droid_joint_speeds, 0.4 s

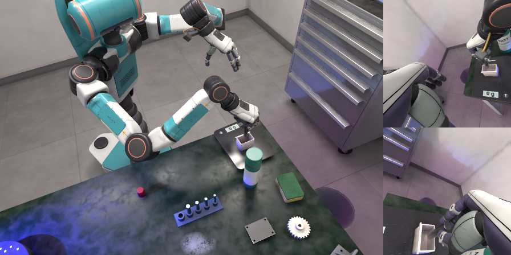R joints 74 25 -45 92 45 -89 27, 661 -75 892, 0 0 -100, 95 31 0, 7, tips 15 37 121, 23 61 122, 6 58 122, -8 28 65, -17 31 57. L joints 95 29 -54 116 62 -115 69, 517 63 1031, 0 0 -100, -100 0 0, 93, tips 15 10 122, 21 -103 119, 4 -105 123, -13 -106 119, -28 -102 98. Torso joints 257. Camera 803 -722 1660, -33 56 -76, 91 40 -9

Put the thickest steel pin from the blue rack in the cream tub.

[-0.15, 0.03, -0.04, 0.04, -0.09, 0.12, 0.02, 1.00, 0.000, 0.000, 0.000, 0.000, 0.000, 0.000, 0.000, 0.000, 0.000, 0.000, 0.000, 0.000, 0.000, 0.000, 0.000, 0.00, 0.00, 0.00, 0.00, 0.00, 0.00, 0.00, 0.00, 0.000, 0.000, 0.000, 0.000, 0.000, 0.000, 0.000, 0.000, 0.000, 0.000, 0.000, 0.000, 0.000, 0.000, 0.000, 0.000]
